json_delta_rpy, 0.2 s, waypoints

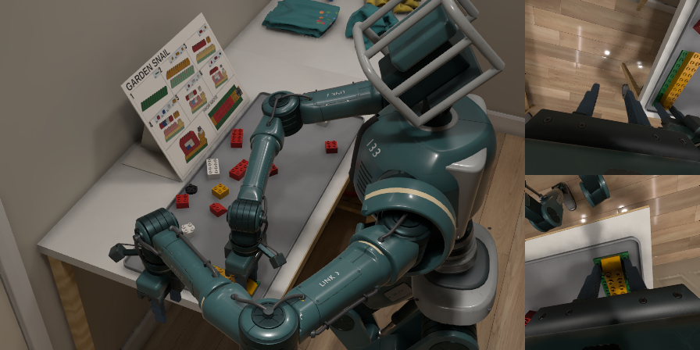R 354 135 30, 0 -1 -100, 18 98 -1, 41. L 461 316 141, 0 1 -100, -18 -98 -1, 46. Base. Camera 73 1073 1188, 19 -73 -65, -97 -25 -1

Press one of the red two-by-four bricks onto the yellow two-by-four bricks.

{"right": {"position": {"x": -0.2, "y": 0.0, "z": 1.1}, "rotation": {"roll": -0.1, "pitch": 0.3, "yaw": 0.0}, "grip": 0.42}, "left": {"position": {"x": 0.0, "y": 0.0, "z": -0.1}}, "base": {"forward": 0.0, "left": -0.1, "turn_left": 0.0}}
